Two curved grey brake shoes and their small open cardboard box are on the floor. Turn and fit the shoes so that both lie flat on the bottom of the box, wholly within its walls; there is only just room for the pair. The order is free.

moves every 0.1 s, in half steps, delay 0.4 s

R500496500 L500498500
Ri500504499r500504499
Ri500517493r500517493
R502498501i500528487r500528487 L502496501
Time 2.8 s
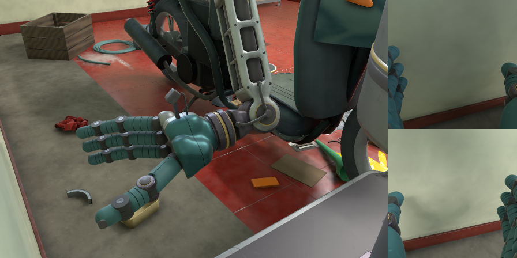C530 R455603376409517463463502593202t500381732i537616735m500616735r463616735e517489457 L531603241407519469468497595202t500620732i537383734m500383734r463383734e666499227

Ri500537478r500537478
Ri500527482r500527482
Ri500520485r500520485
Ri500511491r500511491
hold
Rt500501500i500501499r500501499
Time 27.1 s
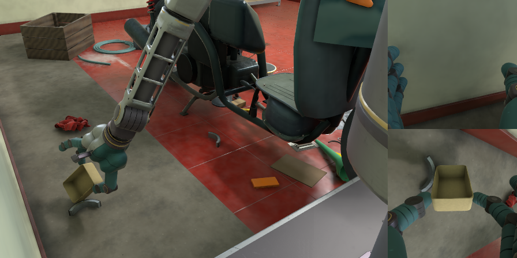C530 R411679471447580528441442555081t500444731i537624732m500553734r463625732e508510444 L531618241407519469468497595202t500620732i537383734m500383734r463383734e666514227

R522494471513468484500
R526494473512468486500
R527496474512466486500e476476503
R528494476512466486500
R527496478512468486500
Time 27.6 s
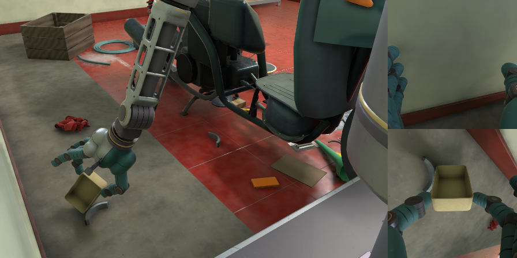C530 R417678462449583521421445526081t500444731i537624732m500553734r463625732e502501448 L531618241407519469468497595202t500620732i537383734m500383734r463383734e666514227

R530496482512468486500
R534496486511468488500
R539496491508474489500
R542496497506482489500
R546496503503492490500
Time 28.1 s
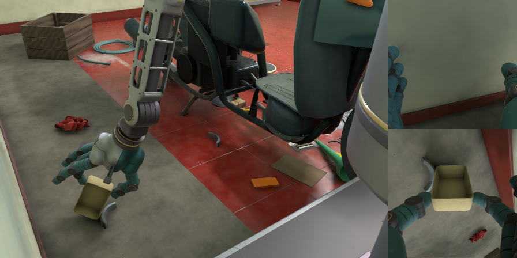C530 R424678457452586517412452497081t500444731i537624732m500553734r463625732e497496449 L531618241407519469468497595202t500620732i537383734m500383734r463383734e666514227

R550496508502498492500
R552496509503500495500
R549496510
R551498511502502496500e515498515
R550498512502502496500
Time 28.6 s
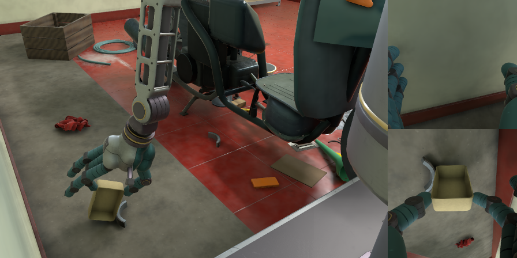C530 R434678455457589513411461475081t500444731i537624732m500553734r463625732e494491450 L531618241407519469468497595202t500620732i537383734m500383734r463383734e666514227

R548498512504502497500
R550498512
R550498512503502499500
R549498514502502496500
R549498514504504497500
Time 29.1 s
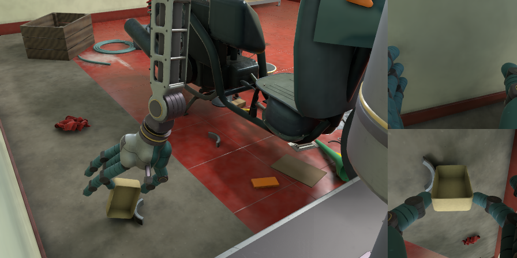C530 R447678458460590515410464475081t500444731i537624732m500553734r463625732e497489454 L531618241407519469468497595202t500620732i537383734m500383734r463383734e666514227

R548496516504504497500e515500515
R551496515502506496500
R547496518501506498500
R547498518501508498500
R546498520501512498500
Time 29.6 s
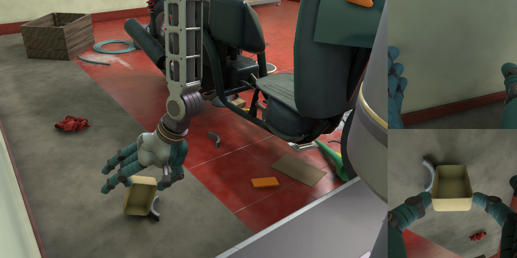C530 R460678461461590518409466475081t500444731i537624732m500553734r463625732e500489457 L531618241407519469468497595202t500620732i537383734m500383734r463383734e666514227

R545496521500516500500
R546496524499520502500
R543496525498524504500
R543496525498526504500e540504523
R542496524495530504500
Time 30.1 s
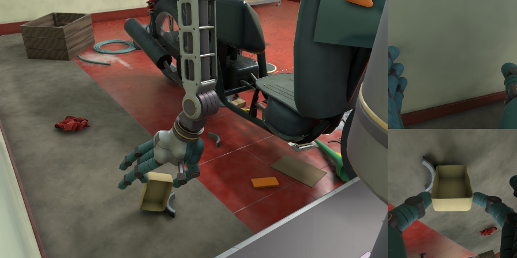C530 R474678466465591523407468483081t500444731i537624732m500553734r463625732e506489463 L531618241407519469468497595202t500620732i537383734m500383734r463383734e666514227

R542496524495534506500
R537494519494536508500
R535492516494534508500
R525484513497522505500
R516474508499512502500
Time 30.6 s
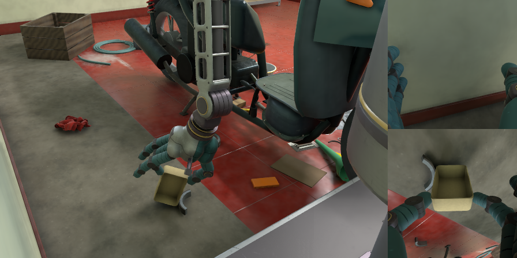C530 R485678473468590528407464507081t500444731i537624732m500553734r463625732e516490468 L531618241407519469468497595202t500620732i537383734m500383734r463383734e666514227

R507460504e507470522
R503452504500500500500e503462524
R501464503e499472515
Re497490505
hold
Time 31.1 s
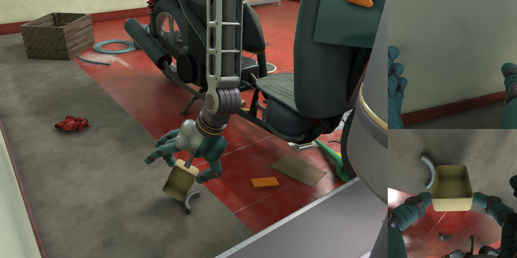C530 R492674477470590532413461529081t500444731i537624732m500553734r463625732e523487474 L531618241407519469468497595202t500620732i537383734m500383734r463383734e666514227

hold
hold
hold
hold
R500496500
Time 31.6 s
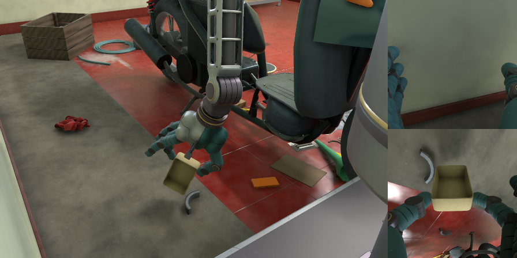C530 R493669477470590532412461529081t500444731i537624732m500553734r463625732e523483476 L531618241407519469468497595202t500620732i537383734m500383734r463383734e666515227

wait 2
R483500541499512493500
R465504583497522485500
R454502605495526479500
R461500597496524478500
R466496586502526483500
R471494582509528487500e412512427
R484494575517530493500e430526427
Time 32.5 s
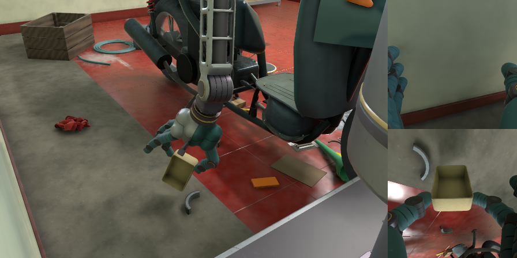C530 R490670485477591533413465535081t500444731i537624732m500553734r463625732e517481474 L531618241407519469468497595202t500620732i537383734m500383734r463383734e666514227

R489494569524530497500e448536428
R499496563528528499500
R501494564528528499500
R506496562528528499500
R509496561528528499500
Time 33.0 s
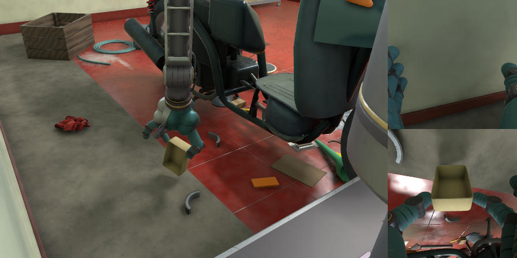C530 R483671509497593538421474556081t500444731i537624732m500553734r463625732e497481461 L531618241407519469468497595202t500620732i537383734m500383734r463383734e666514227

R521496559523528503500
R537494560520528510500
R550494560515526519500
R559494560509524525500
R565494561508522527500
